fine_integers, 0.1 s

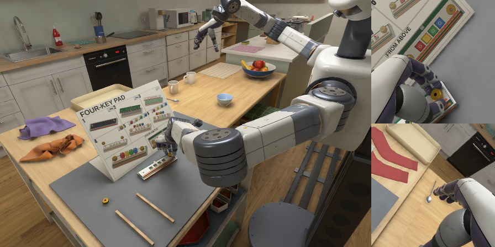R 616 -108 402, 0 0 -100, 100 0 0, 96, tips 15 -12 123, 21 106 124, 4 106 125, -13 107 122, -28 104 102. L 557 293 45, 0 0 -100, -93 38 0, 15, tips 19 -33 123, 25 -64 125, 5 -62 125, -10 -42 56, -22 -41 51. Base. Camera 99 828 633, 49 -70 -53, -83 -56 -3
61574,-10757,40158,22214,22215,-2,9600,1495,-1202,12307,2111,10564,12424,395,10633,12532,-1255,10668,12163,-2815,10436,10223,55666,29336,4534,-17509,26053,7,1539,1925,-3266,12338,2460,-6412,12548,514,-6199,12494,-980,-4223,5627,-2230,-4132,5087,0,0,0

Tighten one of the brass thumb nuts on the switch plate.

61552,-10786,40158,22215,22215,1,9600,1492,-1200,12307,2113,10562,12425,393,10631,12533,-1256,10666,12164,-2816,10434,10224,55656,29195,4534,-21067,23272,13,1947,1899,-3045,12330,2456,-6617,12540,511,-6396,12479,-993,-4198,5620,-2209,-4103,5082,0,-2,-1
